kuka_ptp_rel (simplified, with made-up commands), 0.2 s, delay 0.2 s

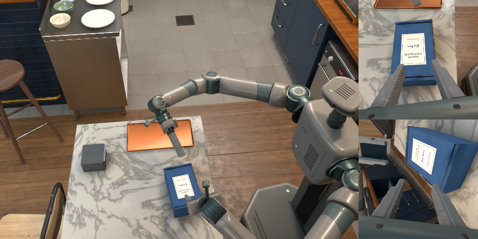R joints 82 40 -72 71 -46 87 24, 663 -157 170, -25 79 -56, 0 -58 -82, 56. L joints 80 37 -65 95 -76 72 -30, 658 62 171, 6 -67 -74, -100 -9 0, 56. Torso joints 622. Base. Camera 870 715 1439, -15 -64 -75, -97 23 -1

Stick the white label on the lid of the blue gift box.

R: PTP_REL {A1 0.04, A2 -0.05, A3 0.02, A4 -0.16, A5 0.01, A6 0.13, A7 -0.01}
R: GRIP(60.2)
L: PTP_REL {A1 0.03, A2 0.03, A3 -0.06, A4 -0.11, A5 0.09, A6 0.01, A7 -0.13}
L: GRIP(60.2)
